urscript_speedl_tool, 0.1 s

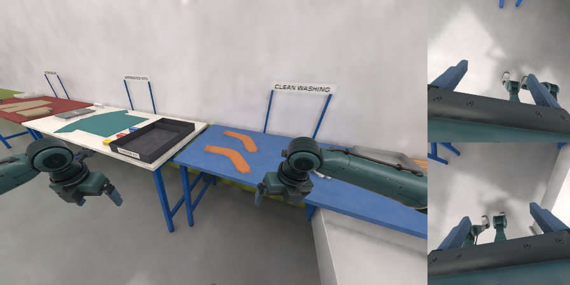R 199 386 298, 0 99 17, 100 0 1, 110. L -359 385 295, 0 98 17, 100 0 0, 110. Base. Head 0 30. Camera 1373, 0 50 87, 100 0 0

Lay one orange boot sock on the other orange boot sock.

speedl(in_tool([0.000, 0.000, 0.000, 0.00, 0.00, 0.00]), a=5) # right
rq_move(0) # right
speedl(in_tool([0.000, 0.000, 0.000, 0.00, 0.00, 0.00]), a=5) # left
rq_move(0) # left
set_base([0.235, -0.023, -0.19])
set_head([0.00, 0.00])
